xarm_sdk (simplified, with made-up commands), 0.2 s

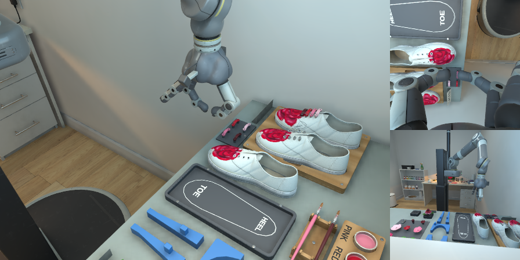R 403 -479 166, 0 0 -100, -14 99 0, 13, tips 0 -21 157, 30 125 157, 0 15 159, -30 125 157. Base. Camera -65 -941 645, 52 58 -63, 71 -70 -5
arm.set_servo_cartesian([403.2, -479.1, 165.8, 180.0, 0.1, -171.9])
arm.set_gripper_position(71)
arm.move_thumb(0.0, -20.9, 157.3)
arm.move_index(30.3, 124.7, 157.0)
arm.move_middle(0.0, 15.1, 159.4)
arm.move_ring(-30.3, 124.7, 157.0)
base.move(0.0, 0.0, 0.0)

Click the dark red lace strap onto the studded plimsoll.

arm.set_servo_cartesian([403.8, -479.1, 165.4, 179.9, 0.0, -171.9])
arm.set_gripper_position(34)
arm.move_thumb(0.0, -18.2, 156.6)
arm.move_index(30.3, 122.0, 159.1)
arm.move_middle(0.0, 13.0, 158.8)
arm.move_ring(-30.3, 122.0, 159.1)
base.move(54.1, -0.3, -0.8)
